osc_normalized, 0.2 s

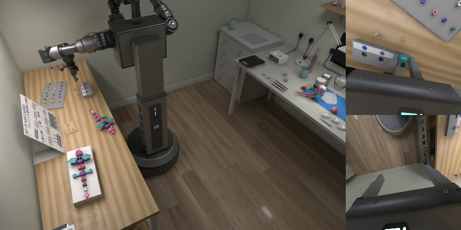R 456 34 417, 0 0 -100, 0 100 0, 110. L 394 479 96, 1 1 -100, 100 6 1, 29. Base. Camera -1542 542 1299, 65 -33 -68, -46 -89 0

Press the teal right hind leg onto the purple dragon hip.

[0.000, 0.000, 0.000, 0.000, 0.000, 0.000, -1.00, -0.290, -0.020, 0.020, 0.005, 0.008, 0.040, 0.99, 0.000, 0.000, 0.000]
